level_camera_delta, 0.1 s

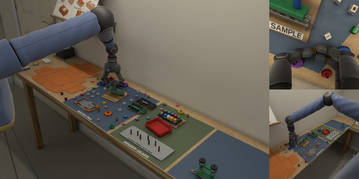R -135 892 1652, 0 100 0, -94 0 33, 9, tips 0 -16 159, 15 15 160, -15 15 160. Base. Camera 1699, 1 49 87, 100 -1 0

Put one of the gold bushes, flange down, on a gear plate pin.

R499500501500500500492t500504500i500495500m500495500 B500500500
